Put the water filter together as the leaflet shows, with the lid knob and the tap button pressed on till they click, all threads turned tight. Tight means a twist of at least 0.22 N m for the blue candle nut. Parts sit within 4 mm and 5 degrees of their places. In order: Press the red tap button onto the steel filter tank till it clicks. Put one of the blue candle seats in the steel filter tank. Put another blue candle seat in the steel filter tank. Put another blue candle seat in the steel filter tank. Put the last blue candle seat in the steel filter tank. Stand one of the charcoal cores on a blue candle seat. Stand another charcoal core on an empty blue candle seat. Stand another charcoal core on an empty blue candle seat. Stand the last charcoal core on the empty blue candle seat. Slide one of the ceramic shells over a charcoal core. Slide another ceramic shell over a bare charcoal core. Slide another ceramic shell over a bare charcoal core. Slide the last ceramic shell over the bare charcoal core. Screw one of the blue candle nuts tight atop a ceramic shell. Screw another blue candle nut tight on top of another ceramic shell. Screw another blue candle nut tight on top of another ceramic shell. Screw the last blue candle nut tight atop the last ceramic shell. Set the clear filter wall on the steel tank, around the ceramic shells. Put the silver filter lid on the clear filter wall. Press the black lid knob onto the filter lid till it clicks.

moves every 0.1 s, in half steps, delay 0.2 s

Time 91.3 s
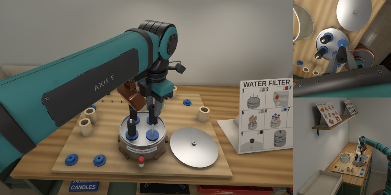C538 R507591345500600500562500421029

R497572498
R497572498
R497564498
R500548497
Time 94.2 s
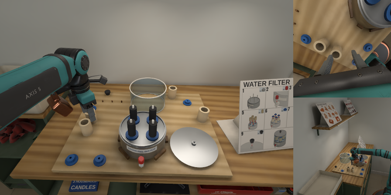C538 R440616364501600500568499426059

R482520502
hold
hold
hold
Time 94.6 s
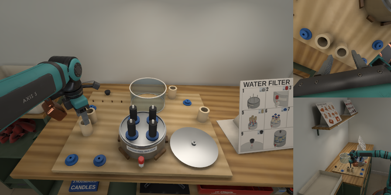C538 R435621365501600500568500427059

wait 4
R500498500
hold
hold
R500514500
R500530500
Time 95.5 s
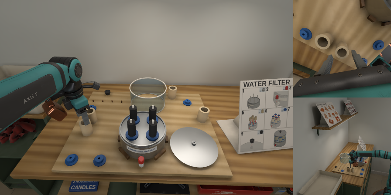C538 R435621365500600500568500427059

R500542500
R499542499
R500536497
R500526497
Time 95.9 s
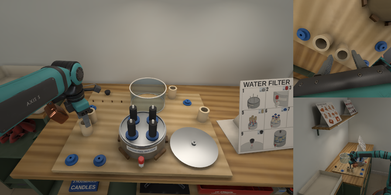C538 R435626366500600500568500427059

R500514497
hold
hold
R499500499500500500481
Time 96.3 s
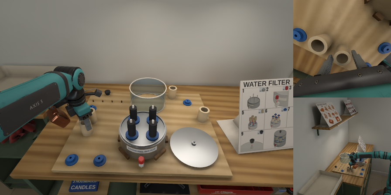C538 R435630366500600500568500427059

hold
hold
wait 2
R500498497500500500490
hold
